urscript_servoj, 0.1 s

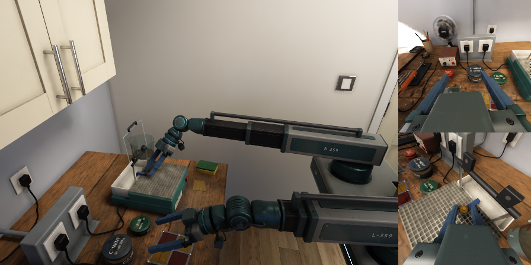R joints 7 115 150 37 -64 -60, 831 -137 122, 51 48 -71, 69 -72 0, 32. L joints 4 2 15 -1 -25 2, 682 222 193, 90 8 -42, 9 -100 1, 80. Torso joints 664. Camera 496 664 778, 13 -86 -49, -99 -15 0
servoj([0.1244, 0.115, 0.150, 0.6505, -1.1125, -1.0467]) # right
rq_move(154) # right
servoj([0.0785, 0.002, 0.015, -0.0240, -0.4316, 0.0384]) # left
rq_move(0) # left
set_torso([0.664])

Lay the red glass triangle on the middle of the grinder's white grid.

servoj([0.1375, 0.106, 0.141, 0.6524, -1.0777, -1.0210]) # right
servoj([0.0774, 0.002, 0.015, -0.0267, -0.4320, 0.0416]) # left
